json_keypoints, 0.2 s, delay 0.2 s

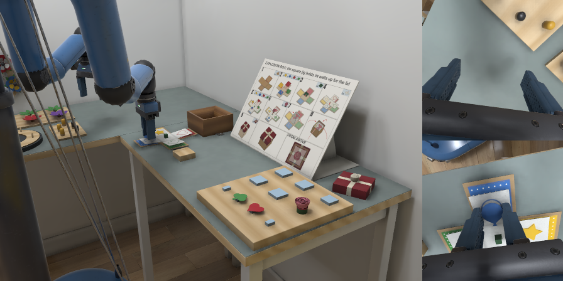R 393 67 32, 0 0 -100, 25 97 0, 31. L 361 374 128, 0 0 -100, -25 97 0, 94. Base. Camera -368 -1041 533, 64 67 -37, 71 -70 -3
{"right": {"points": [393.1, 66.2, 152.3, 386.5, 41.8, 32.2, 399.1, 91.3, 32.3]}, "left": {"points": [360.9, 373.7, 247.9, 346.2, 428.6, 127.9, 375.1, 318.4, 128.0]}, "base": [0.0, 0.0, 0.000]}

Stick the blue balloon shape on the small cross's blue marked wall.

{"right": {"points": [393.7, 65.9, 138.4, 387.5, 42.6, 18.4, 399.4, 90.1, 18.5]}, "base": [0.1, 0.0, 0.000]}
